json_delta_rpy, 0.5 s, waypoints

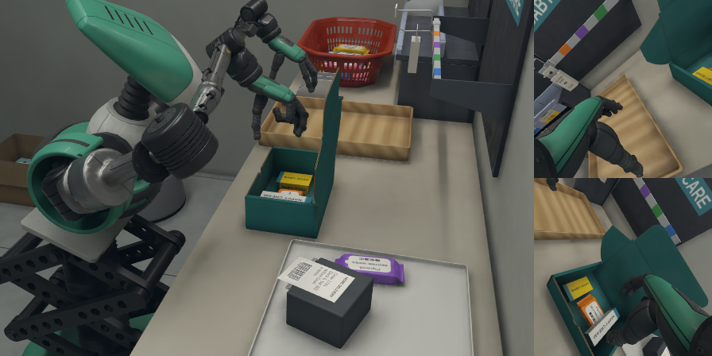R 443 83 974, 8 -14 -99, 90 43 1, 74, tips 15 1 125, 23 91 125, 6 91 126, -10 40 66, -21 39 60. L 400 421 953, 0 0 -100, -100 0 0, 96, tips 15 12 123, 21 -106 124, 4 -106 125, -13 -107 122, -28 -104 102. Base. Camera 699 -1048 1521, -21 84 -50, 97 24 0

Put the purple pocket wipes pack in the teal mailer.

{"right": {"position": {"x": 15.3, "y": -114.4, "z": 45.9}, "rotation": {"roll": -0.7, "pitch": -0.2, "yaw": 19.4}, "grip": 0.74, "thumb": {"thumb_x": 0.0, "thumb_y": 1.3, "thumb_z": -1.0}, "index": {"index_x": 0.2, "index_y": 0.4, "index_z": 0.0}, "middle": {"middle_x": 0.0, "middle_y": 0.2, "middle_z": -0.8}, "ring": {"ring_x": 0.0, "ring_y": 0.0, "ring_z": 0.7}, "little": {"little_x": -0.1, "little_y": -0.2, "little_z": 0.5}}, "left": {"position": {"x": 0.1, "y": -0.2, "z": 0.3}, "rotation": {"roll": 0.1, "pitch": 0.0, "yaw": 0.0}}, "base": {"forward": -0.1, "left": -0.2, "turn_left": 0.0}}
